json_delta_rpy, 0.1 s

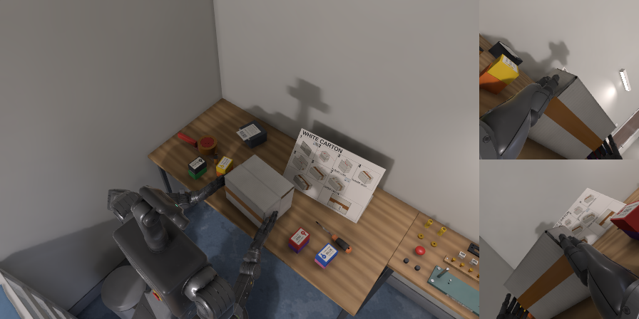R 412 -6 898, 39 92 10, 88 -40 24, 30, tips 55 104 74, 27 144 97, 4 154 102, -18 145 97, -40 123 85. L 422 179 898, 29 -95 9, -92 -31 -24, 30, tips 55 -104 75, 27 -144 97, 4 -153 102, -18 -145 98, -40 -122 85. Base. Camera -134 -522 2273, 42 45 -78, 70 -71 -3

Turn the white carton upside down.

{"right": {"position": {"x": 1.3, "y": 6.2, "z": 1.9}, "rotation": {"roll": 0.0, "pitch": 0.2, "yaw": -0.6}}, "left": {"position": {"x": 0.5, "y": -6.7, "z": 1.6}, "rotation": {"roll": -0.1, "pitch": 0.3, "yaw": 0.7}}}
